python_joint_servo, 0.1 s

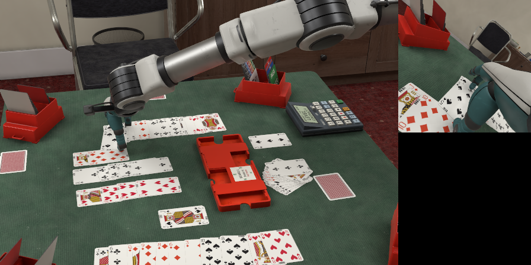R joints -17 84 -45 47 0 56 93, 1053 -227 17, 0 -14 -99, 10 -99 14, 90, tips 15 8 118, 23 127 113, 4 99 126, -10 40 66. Camera 1093 1008 735, -16 -85 -50, -98 19 0
arm.servo_j([-0.288, 1.471, -0.783, 0.817, -0.007, 0.969, 1.631])
arm.gripper.move(0.090)
arm.move_thumb(0.015, 0.008, 0.118)
arm.move_index(0.023, 0.127, 0.113)
arm.move_middle(0.004, 0.099, 0.126)
arm.move_ring(-0.010, 0.040, 0.066)

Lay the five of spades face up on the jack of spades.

arm.servo_j([-0.286, 1.474, -0.782, 0.817, -0.006, 0.965, 1.633])
arm.gripper.move(0.089)
